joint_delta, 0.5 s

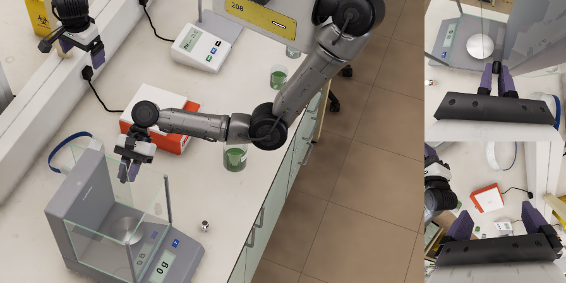R joints -28 129 8 130 104 -50 47, 375 -358 1327, 0 0 -100, 0 -100 0, 94. L joints 29 -13 -65 72 150 82 77, 503 -144 1093, 78 15 -61, 18 -98 0, 15. Torso joints 650. Base. Camera 1196 601 2527, -51 -34 -79, -56 83 0

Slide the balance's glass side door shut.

R500500500500500500499500 L415590570661466496414498 B500500500
